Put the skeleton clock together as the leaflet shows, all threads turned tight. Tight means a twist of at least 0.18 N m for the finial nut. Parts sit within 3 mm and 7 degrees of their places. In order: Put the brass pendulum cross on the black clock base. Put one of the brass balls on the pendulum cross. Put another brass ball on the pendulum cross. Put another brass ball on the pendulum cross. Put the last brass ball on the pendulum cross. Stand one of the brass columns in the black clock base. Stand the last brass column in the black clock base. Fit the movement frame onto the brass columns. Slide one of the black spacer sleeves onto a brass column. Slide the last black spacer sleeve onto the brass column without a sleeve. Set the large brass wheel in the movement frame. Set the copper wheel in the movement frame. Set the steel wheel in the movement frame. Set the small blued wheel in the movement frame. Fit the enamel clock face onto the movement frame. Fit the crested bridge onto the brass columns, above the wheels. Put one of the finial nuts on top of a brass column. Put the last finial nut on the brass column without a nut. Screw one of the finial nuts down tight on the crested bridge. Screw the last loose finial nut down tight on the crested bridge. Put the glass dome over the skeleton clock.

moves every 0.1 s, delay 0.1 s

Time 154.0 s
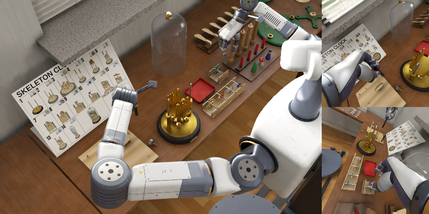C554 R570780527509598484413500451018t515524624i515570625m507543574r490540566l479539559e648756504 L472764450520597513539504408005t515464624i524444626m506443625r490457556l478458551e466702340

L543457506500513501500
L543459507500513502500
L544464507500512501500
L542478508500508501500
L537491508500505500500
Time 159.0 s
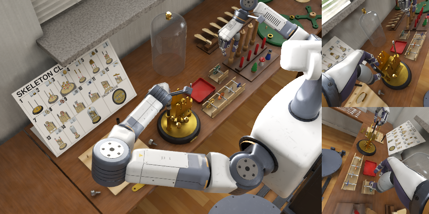C554 R570780527509598484413500450018t515524624i515570625m507543574r490540566l479539559e648756504 L502774455519598507516504401025t514473624i524433626m506433625r490459558l478461553e465703355

L500499500r500499505l500500502
L499496500l500499503
L499493500
L499490499r500500502l501500502
L498485499
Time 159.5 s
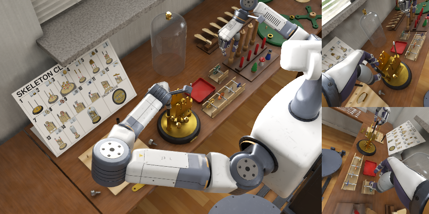C554 R570780527509598484413500451018t515524624i515570625m507543574r490540566l479539559e648756504 L502773455519598507516504401025t515473624i524433626m507433625r490458564l478460558e465702354

L496479499r500501501l500500501e503486494
L487483500500498499500r500501501l500500501
L474495500500496499500
L460511500499494498500
L451521501499494498500
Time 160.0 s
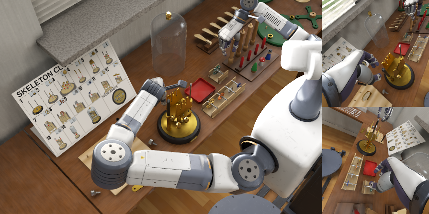C554 R570780527509598484413500451018t515524624i515570625m507543574r490540566l479539559e648756504 L495767454519598508519504402025t515473624i524433626m507433625r490459566l479461559e466699351

L447527501499493498500
L447527501500493498500e498513500
L447527501500492498500e498514502
L448526502500492499500
L448527502499492499500
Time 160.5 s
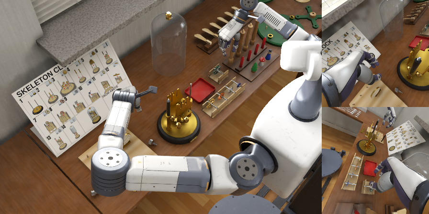C554 R570780527509598485413500450018t515524624i515570625m507543574r490540566l479539559e648756504 L470779455522597509531502405025t515473624i524433626m507433625r490459566l479461559e464705349

L449526501500493499500
L455527501500494499500
L465527501500495499500
L479523502
L491519501500498500500
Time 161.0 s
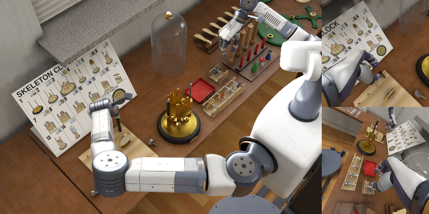C554 R570780527509598485413500450018t515524624i515570625m507543574r490540566l479539559e648756505 L449793456524597510540500409025t515473624i524433626m507433625r490459566l479461559e463716353

L499513501e500503505
L501508500
L501503500
L500502500
hold
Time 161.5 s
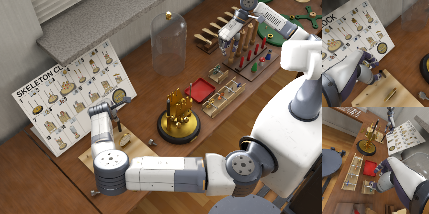C554 R570780527509598484413500451018t515524624i515570625m507543574r490540566l479539559e648756504 L448797456524597511542500409025t515473624i524433626m507433625r490459566l479461559e463719355

hold
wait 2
L502508500
L504516500
L504521500
L502517500
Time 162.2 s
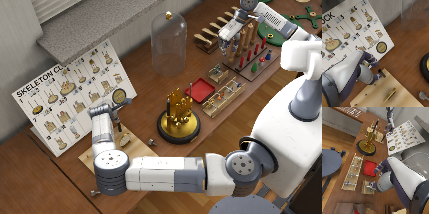C554 R570780527509598484413500450018t515524624i515570625m507543574r490540566l479539559e648756504 L448801456523597511541500409025t515473624i524433626m507433625r490459566l479461559e464720356

L502514500
L502511500
L501507501
hold
hold
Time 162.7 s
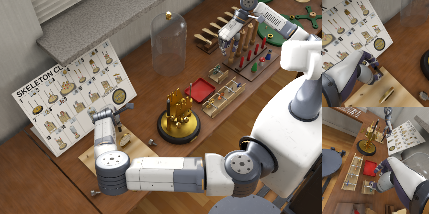C554 R570780527509598485413500450018t515524624i515570625m507543574r490540566l479539559e648756504 L449807456524597511541500409025t515473624i524433626m507433625r490459566l479461559e464724357

Lt500495500i500506500m500505500
hold
Li500507500m500505500
Lt500496500i500507500m500505500
Lt500496500i500506500m500505500
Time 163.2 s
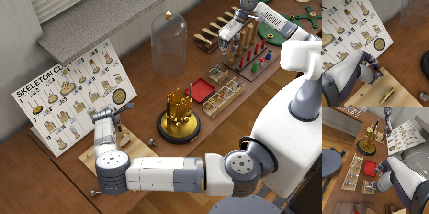C554 R570780527509598484413500451018t515524624i515570625m507543574r490540566l479539559e648756504 L449807457523597511542500409015t515469624i524439626m507438625r490459566l479461559e464724358

Lt500496500i500507499m500505500
Lt500498500i500507499m500505500
Lt500497499i499502499m499502499
Lt501491497i499502499m499502498r500500498l500500498
Lt501486495i498503498m499504497r500500497l501500497
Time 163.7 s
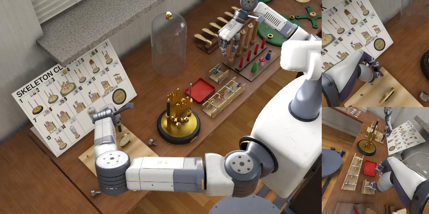C554 R570780527509598484413500451018t515524624i515570625m507543574r490540566l479539559e648756504 L449807457523597511542500409007t515467625i524447626m507443626r490459566l479461559e464724358

Lt501488496i499505498
L500496499i499506498m500506498r500500497l501499498
L500492499r500500497l501500498
L500487500l500500498
L501486500m500506497r500500497l500500498e499491499
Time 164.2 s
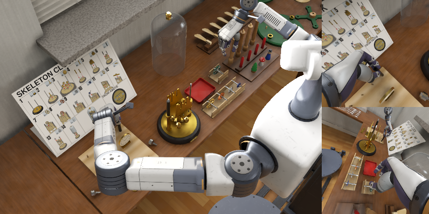C554 R570780527509598484413500450018t515524624i515570625m507543574r490540566l479539559e648756504 L449806457523597511542500409005t515464624i524447625m506442625r490459561l479460556e464723357

L501485500e499490499
L500486500r500499497l500499498e500490497
L499489500
L500493500
Lr499499498l500499499
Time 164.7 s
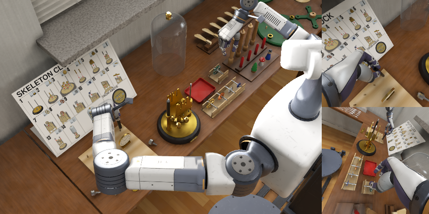C554 R570780527509598484413500451018t515524624i515570625m507543574r490540566l479539559e648755504 L449799457523597511542500409005t515464624i524447625m506443625r490459558l479459552e464719356

hold
L500500500
hold
hold
L509488502500501500500
L519476505500503500500
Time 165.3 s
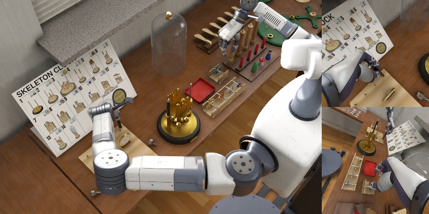C554 R570780527509598484413500451018t515524624i515570625m507543574r490540566l479539559e648755504 L449798457523597511542500409005t515464624i524447625m506443625r490458556l478458551e464719356

L528464507500504501500
L533459507500504501500
L536454508500504501500e502472497
L538453509500504501500e503470500
L538453509500505501500e504471503
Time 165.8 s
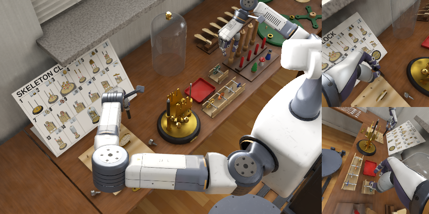C554 R570780527509598484413500451018t515524624i515570625m507543574r490540566l479539559e648755504 L462782459523597510536501407005t515464624i524447625m506443625r490458556l478458551e464709354

L538453509500505501500
L539454510501505501500
L542457510501505501500
L546462511500505501500e507475513
L549467512500505501500e508475517
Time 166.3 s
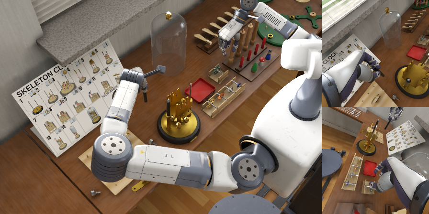C554 R570780527509598484413500451018t515524624i515570625m507543574r490540566l479539559e648755504 L482759464521597509529503404005t515464624i524447625m506443625r490458556l478458551e466696355

L553474513500505501500e509477521
L556480513500505500500e510480525
L556485513500505500500e511481528
L555488513500504501500e513482531
L549490512501504501500e513485529
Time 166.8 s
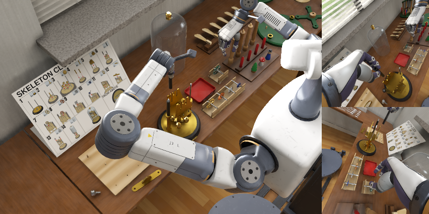C554 R570780527509598484413500450018t515524624i515570625m507543574r490540566l479539559e648755504 L508747469520598507521503402005t515464624i524447625m506443625r490458556l478458551e471685366

L541493509e512488524
L526499506501502500500
L513505503
L503507501
L500505500t500491497i498505498m500507497r500499500l500500499
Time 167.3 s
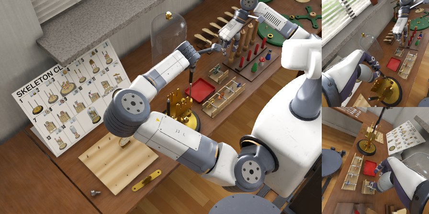C554 R570780527509598484413500450018t515524624i515570625m507543574r490540566l479539559e648755504 L525745473519598508516504401005t515464624i524447625m506443625r490458556l478458551e476680377

L500503500
hold
hold
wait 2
L500501500
L500501500499500501500
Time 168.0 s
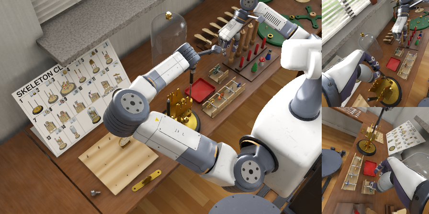C554 R570780527509598484413500451018t515524624i515570625m507543574r490540566l479539559e648755504 L525746473520598508516504401005t515465624i524447625m507443625r490457556l478458551e475681377

hold
L500501500498500501500
L500503500
L500504500
L500505500
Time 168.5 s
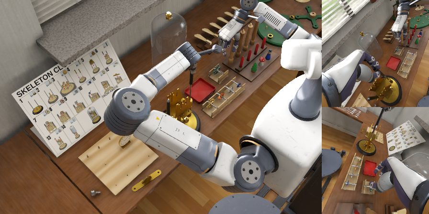C554 R570780527509598484413500451018t515524624i515570625m507543574r490540566l479539559e648755504 L525747473519598506516503401005t515465624i524447625m507443625r490457556l478458551e476681378

L500505500
L500505500
L500505500
hold
L500502499
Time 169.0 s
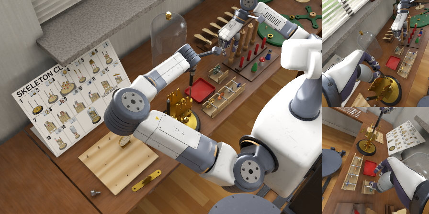C554 R570780527509598484413500451018t515524624i515570625m507543574r490540566l479539559e648755504 L525749473519598506516502401005t515465624i524447625m507443625r490457556l478458551e475682379

hold
hold
hold
L500507501t501489497i499504499
L500515501
L500522500e499507506
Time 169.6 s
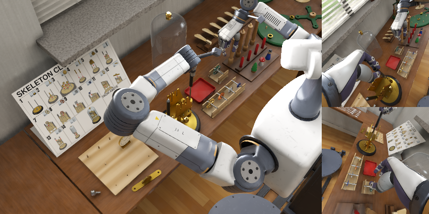C554 R570780527509598484413500451018t515524624i515570625m507543574r490540566l479539559e648755504 L525751473518598506516503401005t515465624i524447625m507443625r490457556l478458551e475682379

L500525500e498510507
L500528500e497514507
L500529500
L500527500
L500524500
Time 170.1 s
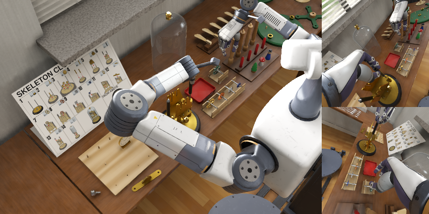C554 R570780527509598484413500451018t515524624i515570625m507543574r490540566l479539559e648756504 L525763473519598505516502401005t515465624i524446626m507443625r490457556l478458551e474689382

L500521500
L500517500
L500513500
L500510500
hold
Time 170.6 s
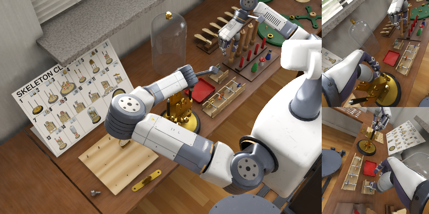C554 R570780527509598485413500450018t515524624i515570625m507543574r490540566l479539559e648756504 L525773473519598505516502401005t515465624i524446626m507443625r490457556l478458551e473696385

L500502500
hold
hold
R496506489502498502500t500504500i500495500 Lt500495498i499502499m499504498
R493512477504496503500 Lt500501500i500500501m500501500
